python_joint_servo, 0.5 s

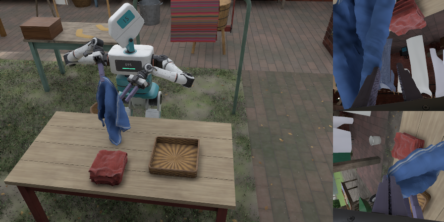R joints 114 26 -67 93 74 -86 -30, 568 -36 1228, 75 30 -59, -62 0 -79, 2. L joints 83 46 -59 119 54 -66 45, 578 88 1109, 80 -43 -41, 47 88 0, 37. Torso joints 276. Base. Camera 1974 600 2106, -79 -14 -60, -15 99 -3
right.servo_j([1.988, 0.449, -1.169, 1.624, 1.289, -1.493, -0.522])
right.gripper.move(0.002)
left.servo_j([1.450, 0.809, -1.023, 2.085, 0.936, -1.152, 0.786])
left.gripper.move(0.037)
torso.move(0.276)
base.move(0.000, 0.000, 0.000)

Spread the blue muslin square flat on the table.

right.gripper.move(0.000)
left.servo_j([1.453, 0.952, -0.945, 2.202, 1.066, -1.160, 0.758])
left.gripper.move(0.041)
